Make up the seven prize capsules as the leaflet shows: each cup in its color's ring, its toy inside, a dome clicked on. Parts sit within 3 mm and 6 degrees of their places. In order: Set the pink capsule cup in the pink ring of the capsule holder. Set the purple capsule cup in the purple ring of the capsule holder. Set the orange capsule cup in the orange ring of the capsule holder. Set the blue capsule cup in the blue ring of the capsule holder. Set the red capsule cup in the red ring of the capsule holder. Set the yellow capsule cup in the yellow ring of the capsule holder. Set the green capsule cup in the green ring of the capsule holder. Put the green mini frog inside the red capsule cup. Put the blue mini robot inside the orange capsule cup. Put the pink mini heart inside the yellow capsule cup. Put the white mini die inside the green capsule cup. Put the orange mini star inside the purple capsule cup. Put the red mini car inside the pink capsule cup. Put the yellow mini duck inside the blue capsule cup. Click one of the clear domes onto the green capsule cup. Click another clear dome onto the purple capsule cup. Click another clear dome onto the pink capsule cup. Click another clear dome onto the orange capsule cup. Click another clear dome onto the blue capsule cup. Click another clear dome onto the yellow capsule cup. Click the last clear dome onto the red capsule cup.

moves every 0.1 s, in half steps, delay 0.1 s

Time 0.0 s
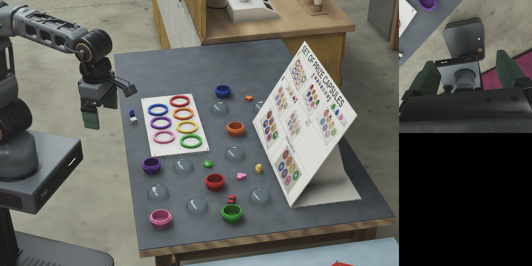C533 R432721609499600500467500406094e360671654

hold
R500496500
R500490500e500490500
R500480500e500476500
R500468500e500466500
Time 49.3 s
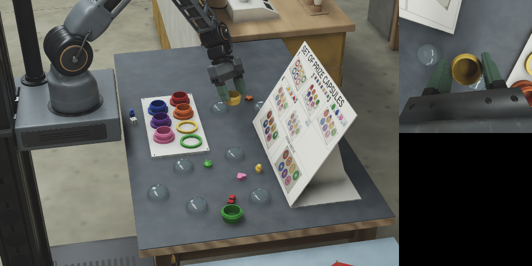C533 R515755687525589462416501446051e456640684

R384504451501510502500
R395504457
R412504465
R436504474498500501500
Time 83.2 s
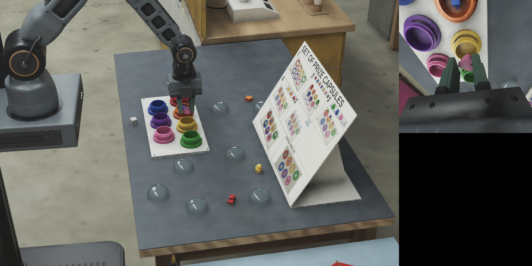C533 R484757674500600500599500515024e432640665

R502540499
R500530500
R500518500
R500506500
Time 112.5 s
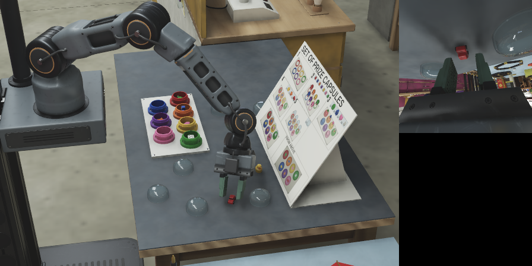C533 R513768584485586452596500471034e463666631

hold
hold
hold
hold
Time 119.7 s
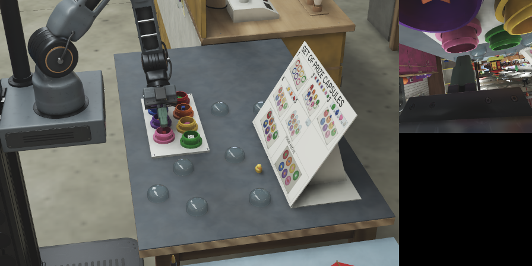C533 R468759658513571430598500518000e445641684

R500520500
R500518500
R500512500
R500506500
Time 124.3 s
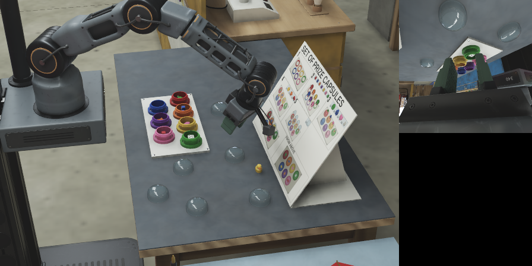C533 R519746632468589532428499431034e463661637

R561510464493572494500
R561518464491572495500
R552532468491564495500
R539544479494554496500
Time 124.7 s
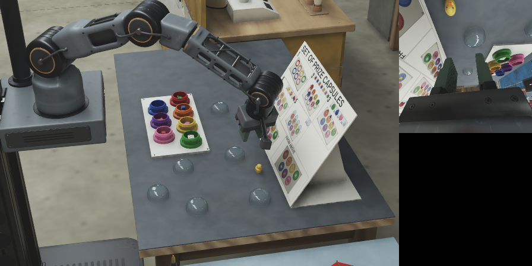C533 R531750624490592538403499476034e464667632

R523542488497536497500
R508532494497518499500
R502518499
hold
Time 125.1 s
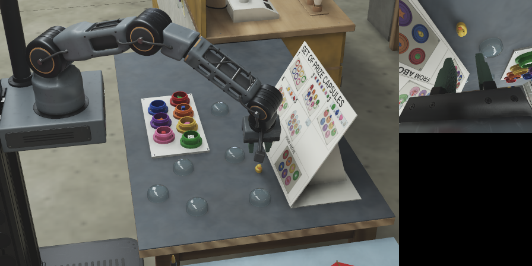C533 R534756622497592538400500494034e465671631

hold
hold
R499516503500498500500
R501534502500496500500
R501546502
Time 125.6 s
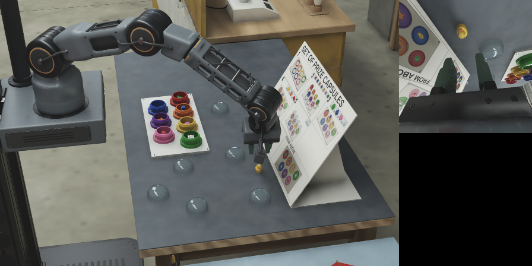C533 R534759623497593538400500493034e466673631

R500546500499498498500
R500534500
R500520500
R500510500
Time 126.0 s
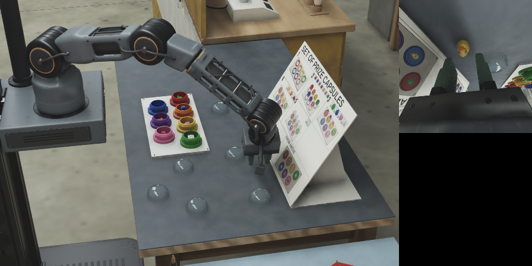C533 R534767623497593538400500491034e467678630

hold
hold
R500500500498500501477
hold
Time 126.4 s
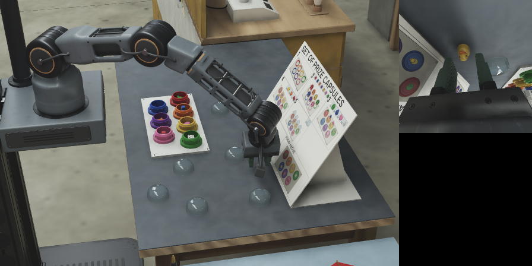C533 R534768623497593537400500492034e467678630

R500500500500500500500
hold
hold
hold
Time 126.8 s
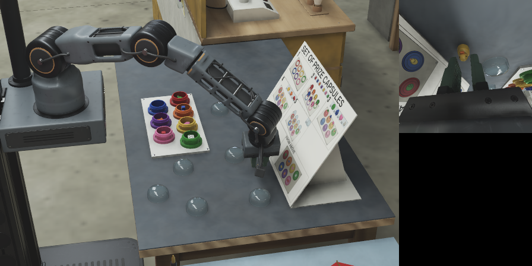C533 R534768623497593537400500491013e467678630

hold
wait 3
R500482500
R497462503
R487436515
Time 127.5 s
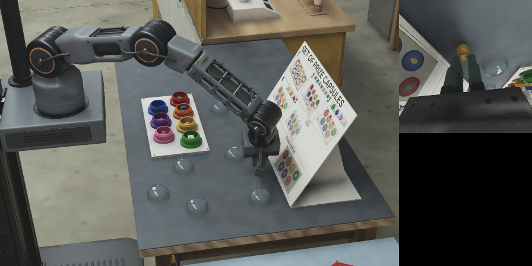C533 R534765623497593537400500492013e467675631

R471422528501498502500
R452432550
R434454569500498500500
R423476582
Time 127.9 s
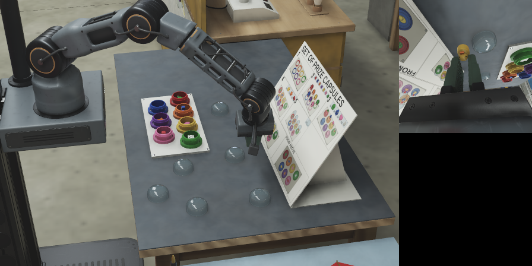C533 R527751631497593537400500491013e460655637

R418490587501498502500
R418498587501496502500
R416500587
R414500588
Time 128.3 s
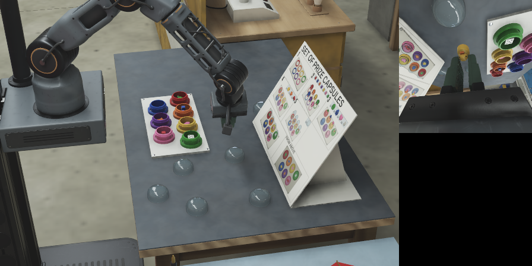C533 R509749649496593537401500489013e451641646

R416500587500496500500
R416500587
R416500587503498501500
R415500586503498501500
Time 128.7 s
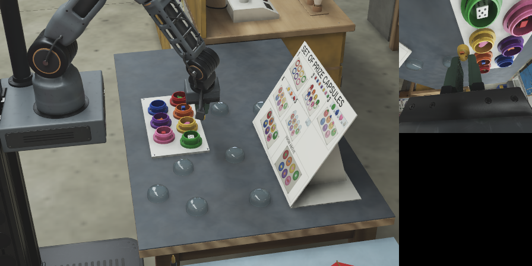C533 R491749668496593536401500487013e442632655

R417502585501496502500
R418502587
R420502586
R427504576502498499500
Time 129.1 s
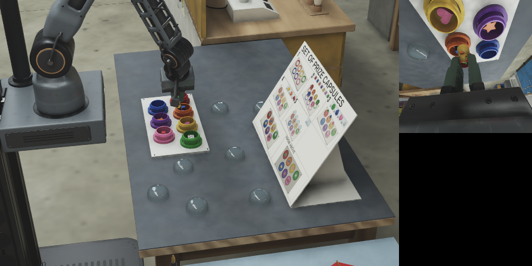C533 R473749687495593536401500486013e434627664

R439508564
R460512544
R480514524
R493508510
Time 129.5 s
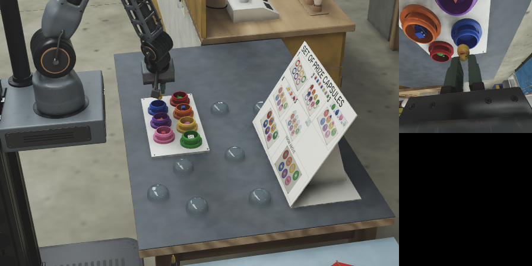C533 R462751699495593536401500485013e432627670

hold
hold
hold
hold
hold
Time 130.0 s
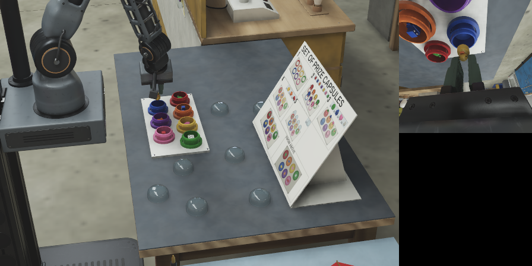C533 R461752699495593537401500485013e432627670

R500510509
R497520519
R498532521
R499540513
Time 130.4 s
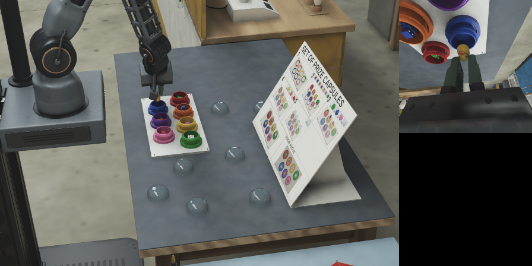C533 R461756702494593537401500485013e436630673

R501540506
R499532503
R500522500
R500512500
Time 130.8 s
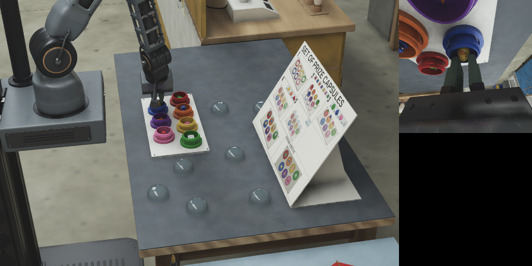C533 R461763703494593537401500485013e442635676

hold
R500502500
hold
hold
